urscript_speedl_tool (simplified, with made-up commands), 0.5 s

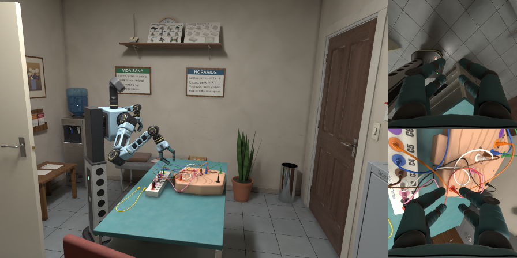R -136 506 1524, 51 86 -11, 86 -50 11, 23, tips 18 -20 131, 19 20 131, -19 20 131, -19 -20 131. L -541 486 2363, -5 100 8, 81 0 59, 24, tips 19 20 131, 19 -20 131, -19 -20 131, -19 21 132. Base. Camera 693, 0 19 98, 100 -2 0

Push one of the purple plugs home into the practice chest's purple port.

right: speedl(in_tool([0.207, 0.132, 0.053, -0.30, -0.03, 1.32]), a=5)
right: rq_move(203)
right: set_thumb([0.000, 0.000, 0.000])
right: set_index([0.000, 0.000, 0.000])
right: set_middle([0.000, 0.000, 0.000])
right: set_ring([0.000, 0.000, 0.000])
left: speedl(in_tool([-0.001, 0.003, 0.001, 0.00, 0.00, 0.00]), a=5)
left: rq_move(201)
left: set_thumb([0.000, 0.000, 0.000])
left: set_index([0.000, 0.000, 0.000])
left: set_middle([0.000, 0.000, 0.000])
left: set_ring([0.000, 0.000, 0.000])
set_base([0.000, 0.000, 0.000])
